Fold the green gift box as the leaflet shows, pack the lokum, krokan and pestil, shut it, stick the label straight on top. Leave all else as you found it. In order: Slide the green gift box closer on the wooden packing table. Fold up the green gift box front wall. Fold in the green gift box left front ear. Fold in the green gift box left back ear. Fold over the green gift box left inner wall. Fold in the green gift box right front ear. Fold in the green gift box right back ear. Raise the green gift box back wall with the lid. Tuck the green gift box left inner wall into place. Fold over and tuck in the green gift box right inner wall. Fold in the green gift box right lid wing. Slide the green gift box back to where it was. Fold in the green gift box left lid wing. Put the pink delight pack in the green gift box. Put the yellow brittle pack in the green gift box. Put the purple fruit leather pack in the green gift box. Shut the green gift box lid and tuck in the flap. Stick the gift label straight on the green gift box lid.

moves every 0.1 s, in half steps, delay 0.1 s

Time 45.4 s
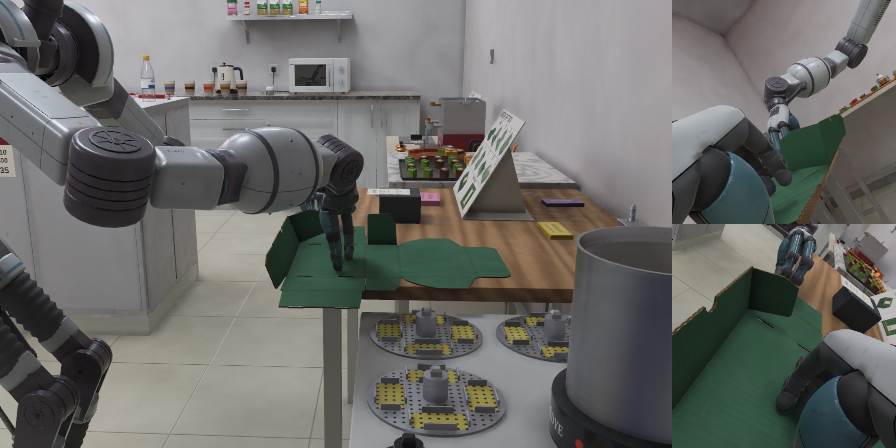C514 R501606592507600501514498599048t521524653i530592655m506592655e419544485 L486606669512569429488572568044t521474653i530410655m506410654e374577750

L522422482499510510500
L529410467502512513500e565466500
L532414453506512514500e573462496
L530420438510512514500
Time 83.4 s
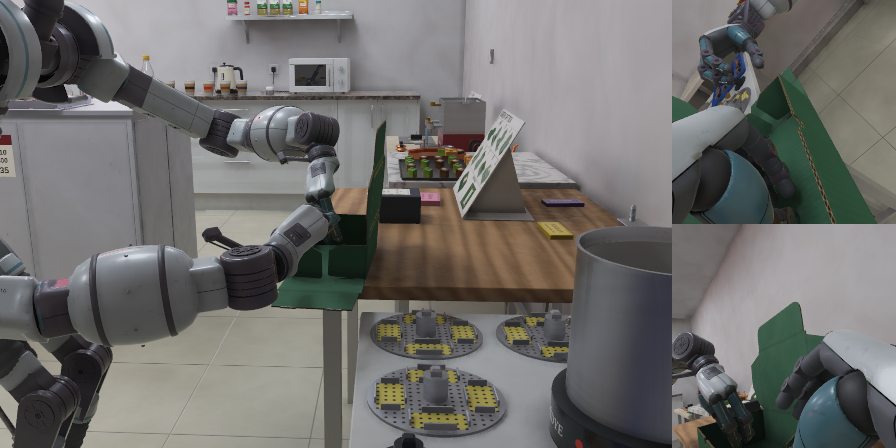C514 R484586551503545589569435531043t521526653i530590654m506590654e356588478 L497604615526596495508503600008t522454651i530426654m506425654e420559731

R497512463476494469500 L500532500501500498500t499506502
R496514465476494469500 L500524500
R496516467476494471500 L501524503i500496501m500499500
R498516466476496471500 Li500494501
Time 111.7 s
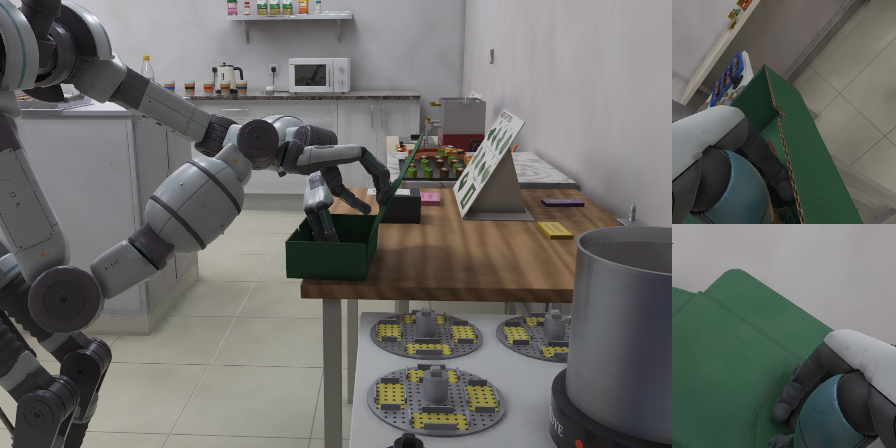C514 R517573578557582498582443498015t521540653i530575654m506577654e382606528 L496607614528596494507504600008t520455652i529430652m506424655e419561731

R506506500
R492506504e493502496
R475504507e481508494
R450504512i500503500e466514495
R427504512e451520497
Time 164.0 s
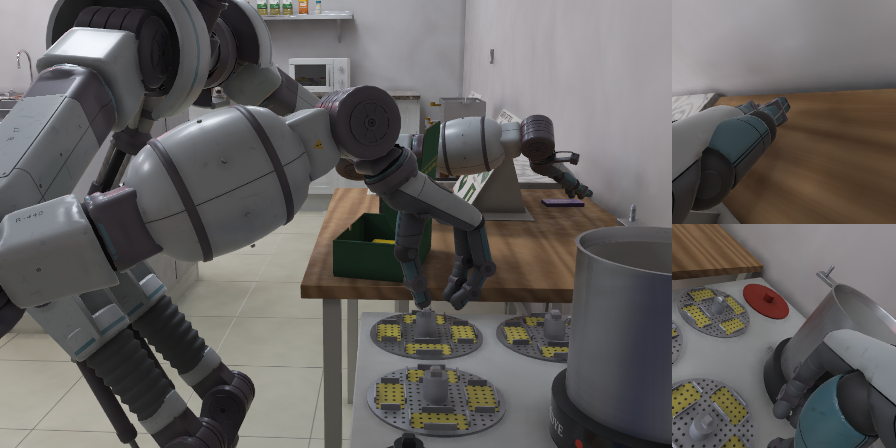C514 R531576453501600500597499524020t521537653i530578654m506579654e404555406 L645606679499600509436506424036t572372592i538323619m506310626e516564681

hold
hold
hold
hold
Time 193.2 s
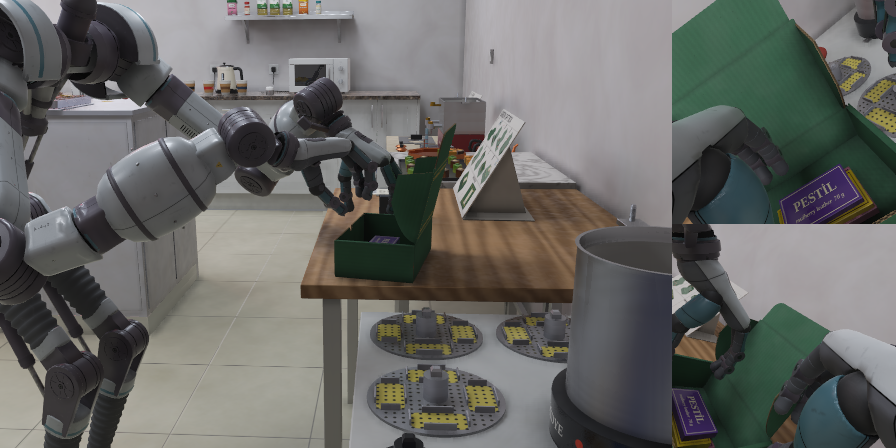C514 R507566563544586524578450538031t521532653i530584655m506584655e366583513 L515581611503600499405503532074t521489653i530395654m506394654e448580714

R524458602495534515500e585520569 L483496612501526503500
R526456603495538515500 L509502612501536503500
R524456602497538516500 L528504612501540503500
R527454601497538516500 L533504609499542502500
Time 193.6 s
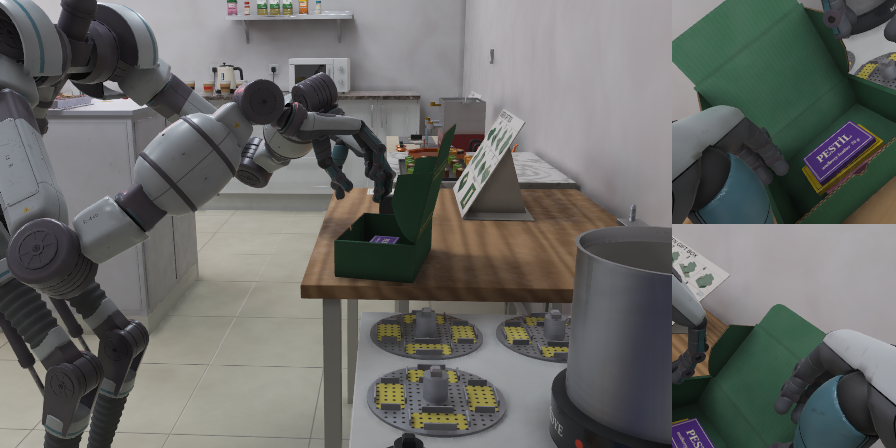C514 R511558582539591513589459518031t521532653i530584655m506584655e384586529 L515580633502600500414502552075t521489653i530395654m506394655e442577737

R534450592495538515500 L536506604498542499500
R546444582495536515500 L539504596498542499500
R564438556495534515500e621426561 L547504578497540497500
R581432530498532514500e615386513 L555502557495540496500
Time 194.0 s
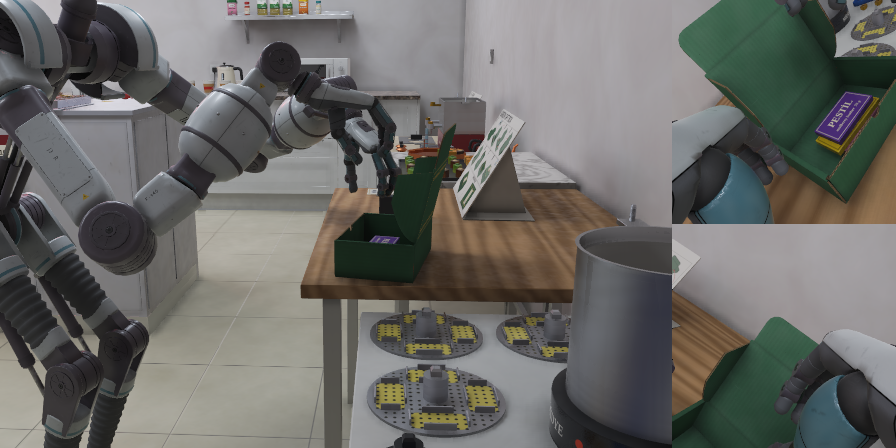C514 R520547598531595503595469496031t521532653i530584655m506584655e408578545 L522580652503600498433503574075t521489653i530395654m506394655e438569754

R591430497496528511500e600372488 L563504534494540494500
R592434481499522510500e584374487 L570502516492538493500
R592434475499518508500e571368481 L576502499488538490500
R593436473498518506500e562370488 L579502489487538489500
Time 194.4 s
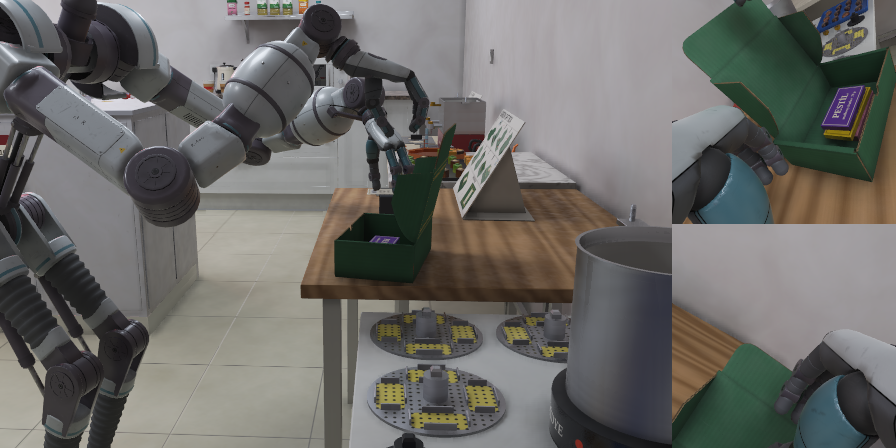C514 R538534596523597497595477480031t521532653i530584655m506584655e426552543 L536580656506599491456511589075t521489653i530395654m506394655e442566752

R596456468499516504500e551400510 L579502483487538488500
R595480471501510503500e541436530 L582500480487536488500
R579502475 L582502480489536488500
R554508483500500500500 L579502481489534488500
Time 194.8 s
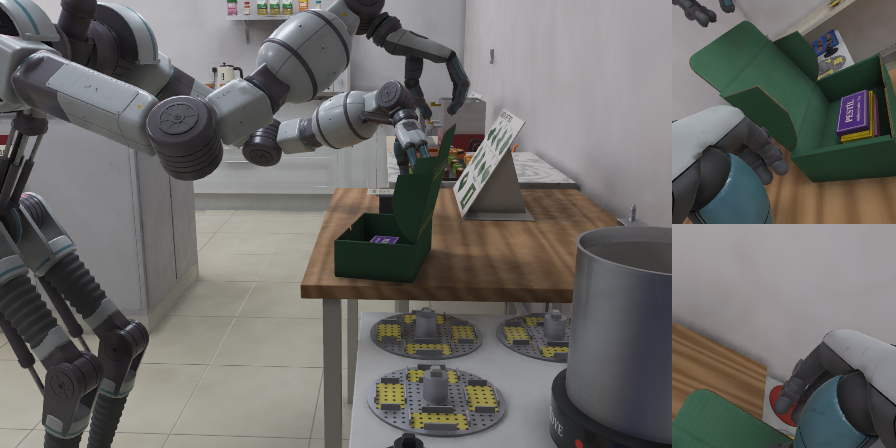C514 R554528592519598495594480473031t521532653i530584655m506584655e434538545 L550581652509598480478521595075t521489653i530395654m506394655e449564743

R526508489 L562500484491528489500
R509504497 L540498487494518492500
L518498495
L507498498501502498500
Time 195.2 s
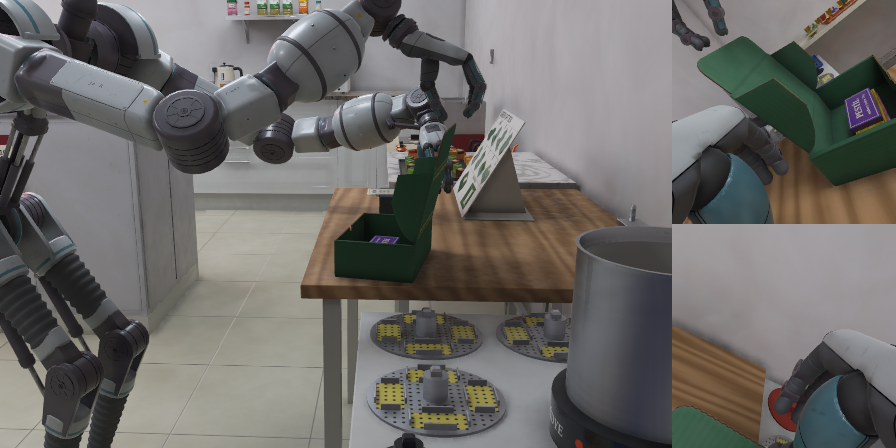C514 R559529590519598494594480473031t521532653i530584655m506584655e436535548 L562580649511596473497528596075t521489653i530395654m506394655e458560730

hold
hold
hold
hold
R496510501t500504500i500498500m500498500
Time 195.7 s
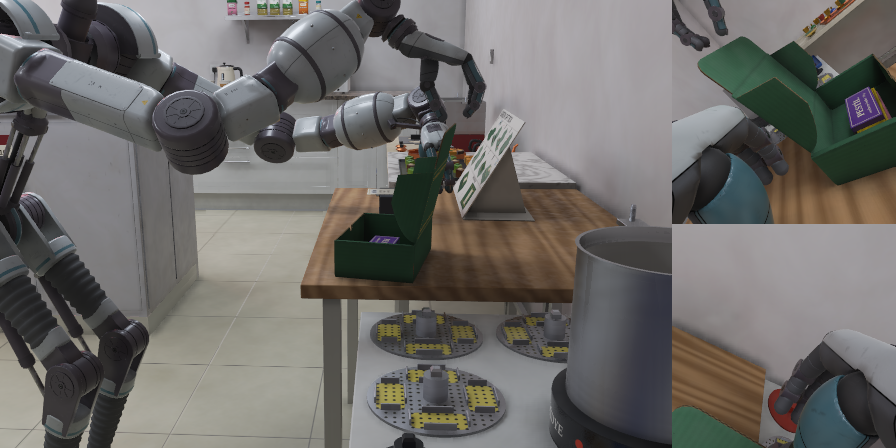C514 R559529590520598494594480473031t521532653i530584655m506584655e436535548 L562580649511596473497527596075t521489653i530395654m506394655e459560729

R492520499t500507500i500494500m500495500
R488540498m500495500
R486548498501502498500t500506500i500494500m500495500
R486546498t500505500i500494500m500495500
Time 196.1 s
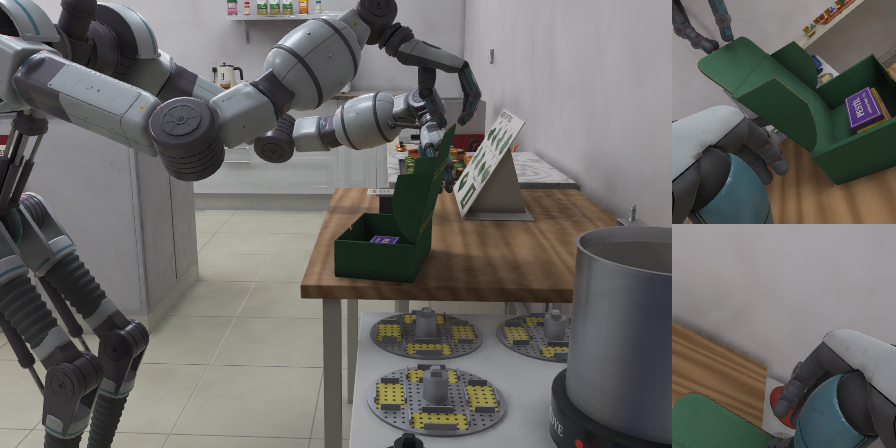C514 R557536590520598494594479472019t521539653i530578655m506579655e433541546 L562580649511596473497527596075t521489653i530395654m506394655e459560729

R490532497t500505500i500494500m500495500
R496514499t500505500i500494500m500495500
R498506499t500505500i500494500m500495500
Rt500505500i500494500m500495500
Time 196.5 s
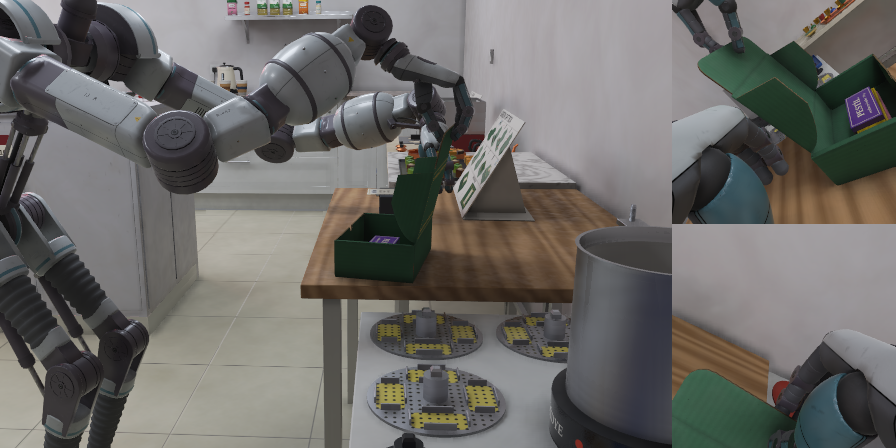C514 R556540589520598495594479472005t521545654i530571655m506572655e432544546 L562580649511596473497527596075t521489653i530395654m506394655e459560729

Rt500505500i500494500m500495500
Rt500500499i500498500m500494500
Rt500503499i500496499m500499500
R500502500t501512496i500491496m500498498
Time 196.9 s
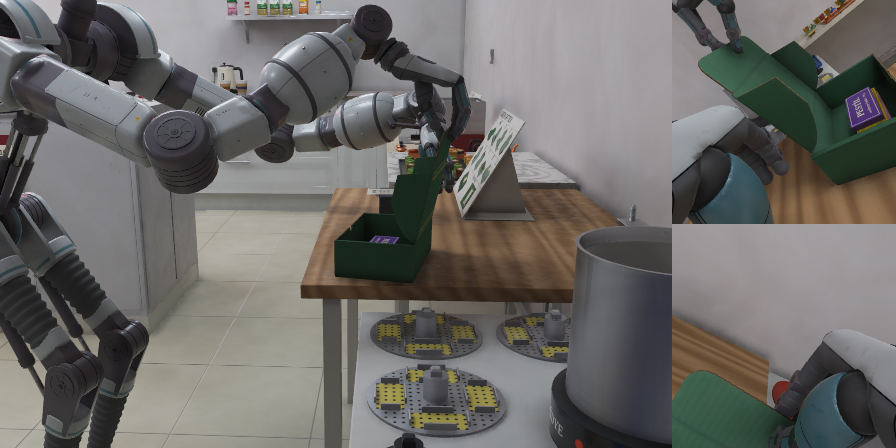C514 R556540589520598495594479472001t521546654i530568656m506568655e432544546 L562580649511596473497527596075t521489653i530395654m506394655e459560729

Rt502521493i499487495m500496497
Rt503526490i499484493m501493496
Ri499484493
hold
R500500500498500499500 Lt500497501i500502500m500501500
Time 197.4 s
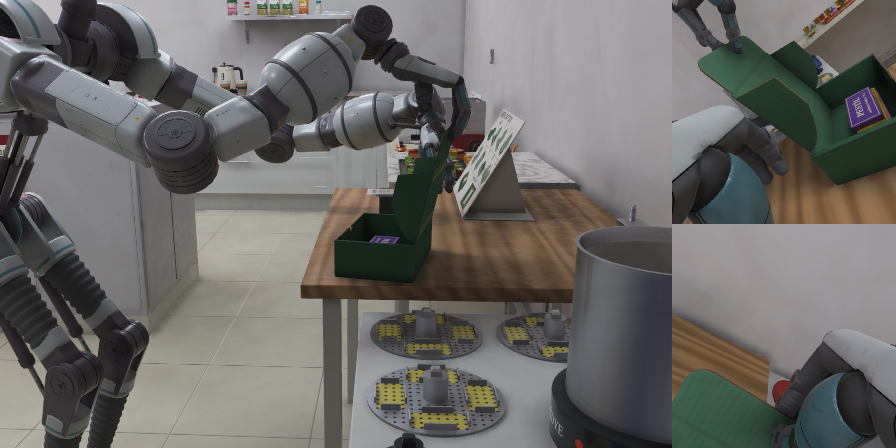C514 R556540589520598495594479472000t522549653i530567655m506568654e431544546 L562580649511596473497527596075t521489653i530395654m506394655e459560729

R486498504495500488500 Lt500494501i500505500m500505500
R470498509492500472500e465538466 Lt500491500i500508500m500508500
R450500513489498463500 Lt500489500i500510500m500510500
R438504518487498460500 Lt500490500i500511500m500511500
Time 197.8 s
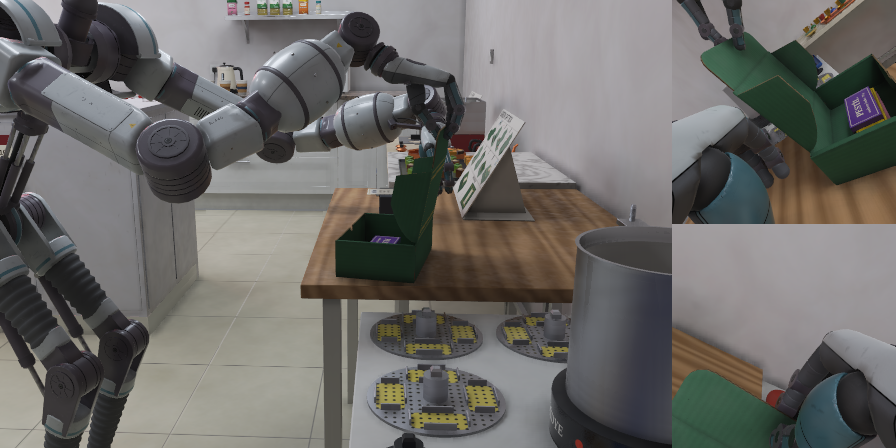C514 R553540590531595491591467473000t522549653i530567655m507568654e429547543 L562581649511596473497528596061t521482653i530401654m506400655e459560729

R435510519487500460500 Lt500491500i500511500m500511500
R439516521487500460500 Lt500491500i500511500m500511500
R451524516487500460500e440560471 Lt500491500i500511500m500510500
R465528512487500460500e443556476 Lt500490500i500510500m500511500
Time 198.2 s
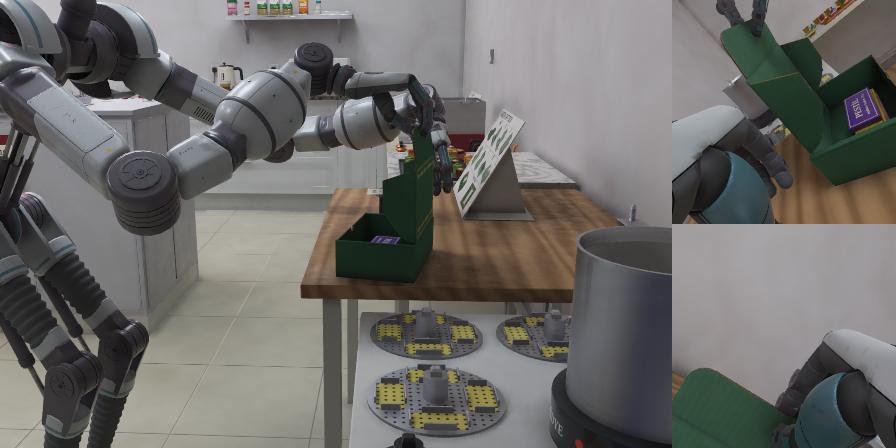C514 R540540594559579483576439477000t522549653i530567655m506569654e414563534 L562580649511596473497528596032t521469653i530417655m506416655e459559729

R474534509487500460500e444554484 Lt500491500i500505500m500506500
R481538507487500460500t502521492i499482493m500492496 Lt500496500i500503500m500504500
R484544505487500462500 Lt500500499
R488550505487500462500t503521492 Lt500497499i500504499m500503499
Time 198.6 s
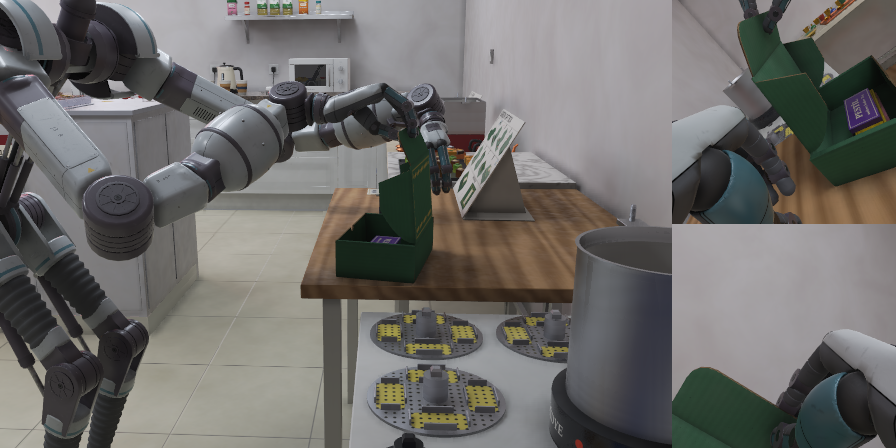C514 R535542595578558477556419483000t521551652i528569655m506570654e404573532 L561580649511596473497528596019t522462653i530423655m506423655e459559729

R491552503488500465500 Lt500499500i500501500m500501500
R493552502490500465500e457542503 Lt500496499i500502499m500501499
R497548503491500470500 Lt500500501i500498500m500499500
R499544502491500474500 Li500499500
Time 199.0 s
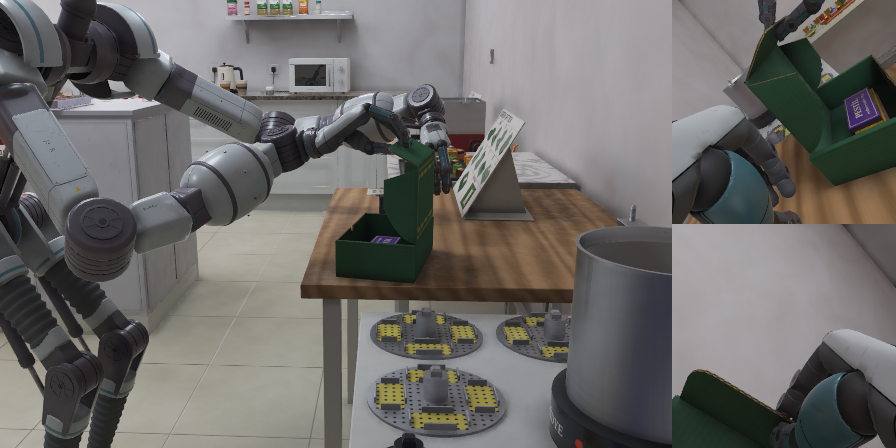C514 R533549596589536474535407489000t521550653i528568655m506569654e395581533 L562580649511596473497527596014t522459653i530425654m506424654e459560729

R502542501492500479500t503522491m500493497
R503540499493500481500
R504530499495500488500
R504520499497500495500
